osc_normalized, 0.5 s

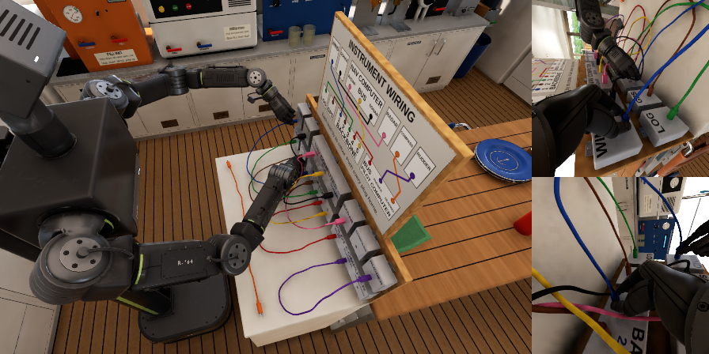R 621 127 865, 68 -3 -73, 4 100 0, 2, tips 10 28 105, 14 48 106, 5 37 53, -8 36 47, -18 35 43. L 619 294 980, 67 -1 -74, 2 100 0, 2, tips 14 -30 104, 14 -50 107, 5 -38 53, -8 -36 47, -19 -35 43. Base. Camera 353 -406 1661, 13 56 -82, 97 -24 -1

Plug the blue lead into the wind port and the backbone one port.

[0.041, -0.012, -0.004, 0.000, 0.000, 0.000, 1.00, 0.007, 0.034, -0.020, 0.008, -0.030, -0.026, 0.000, 0.000, 0.000, 0.000, 0.000, 0.000, 0.000, 0.000, 0.000, 0.037, 0.007, -0.001, 0.000, 0.000, 0.000, 1.00, 0.001, -0.033, -0.020, 0.008, 0.038, -0.024, 0.000, 0.000, 0.000, 0.000, 0.000, 0.000, 0.000, 0.000, 0.000, 0.000, 0.000, 0.000]
